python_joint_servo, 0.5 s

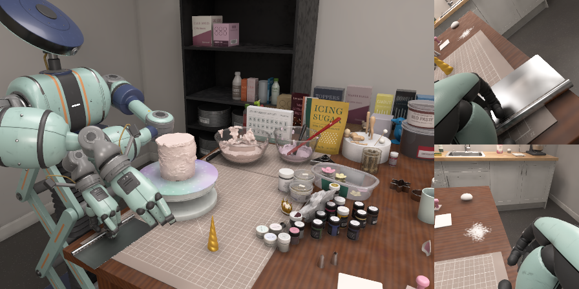R joints 112 49 -115 94 -115 47 -81, 693 -242 154, 26 43 -86, 87 -49 2, 12, tips 18 28 106, 17 66 108, 6 44 74, -10 40 66. L joints 77 -13 -93 88 40 -94 95, 442 -215 -2, 0 0 -100, -100 9 0, 17, tips 17 -24 106, 17 -70 107, 6 -43 75, -10 -40 66. Torso joints 392. Camera 1085 -707 553, -47 80 -36, 87 50 -1
right.servo_j([1.949, 0.854, -2.002, 1.647, -2.006, 0.818, -1.407])
right.gripper.move(0.012)
right.move_thumb(0.018, 0.028, 0.106)
right.move_index(0.017, 0.066, 0.108)
right.move_middle(0.006, 0.044, 0.074)
right.move_ring(-0.010, 0.040, 0.066)
left.servo_j([1.345, -0.225, -1.621, 1.543, 0.698, -1.642, 1.664])
left.gripper.move(0.017)
left.move_thumb(0.017, -0.024, 0.106)
left.move_index(0.017, -0.070, 0.107)
left.move_middle(0.006, -0.043, 0.075)
left.move_ring(-0.010, -0.040, 0.066)
torso.move(0.392)

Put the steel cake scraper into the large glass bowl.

right.move_index(0.017, 0.066, 0.107)
left.servo_j([1.344, -0.221, -1.616, 1.546, 0.702, -1.638, 1.663])
left.gripper.move(0.010)
left.move_thumb(0.017, -0.029, 0.106)
left.move_index(0.017, -0.065, 0.107)
